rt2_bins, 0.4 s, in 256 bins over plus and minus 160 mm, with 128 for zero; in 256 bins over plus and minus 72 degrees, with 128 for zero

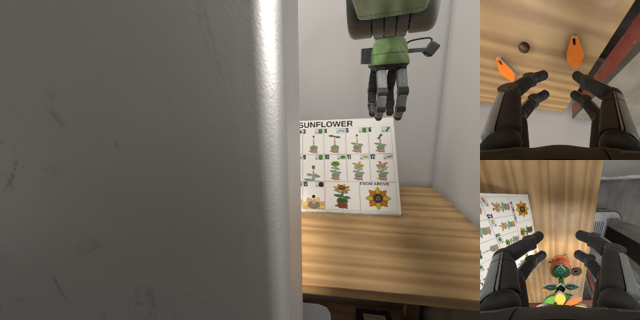R 472 -287 319, 0 0 -100, -100 1 0, 49, tips 18 -33 147, 18 32 147, -18 32 146, -18 -32 147. L 534 461 99, 34 5 -94, -19 98 -1, 37, tips 19 26 147, 18 -27 147, -18 -26 147, -18 26 147. Base. Camera -217 -128 402, 94 24 -26, 23 -97 -7

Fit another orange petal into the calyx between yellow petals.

0 128 128 128 128 128 128 156 128 128 128 128 128 128 128 128 128 128 128 128 132 155 106 129 126 145 180 128 128 128 128 128 128 128 128 128 128 128 128 128 128 128
